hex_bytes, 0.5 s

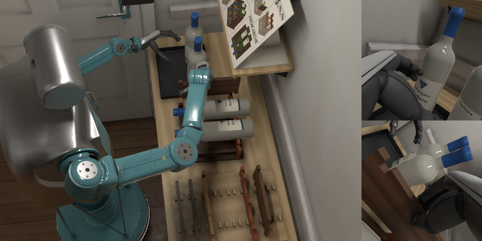R 105 1466 934, 35 94 6, -10 -2 99, 7, tips 15 36 124, 24 58 125, 6 58 125. L -38 1526 1129, 84 44 -31, -42 17 -89, 87, tips 15 4 124, 21 -98 126, 4 -98 125. Base. Camera 1671, 0 89 46, 100 0 0

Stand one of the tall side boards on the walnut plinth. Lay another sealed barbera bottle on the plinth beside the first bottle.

800800800800800800FFF80080080080080080080080080068C54C86A8C286D580162800800800800800800800800800800800800
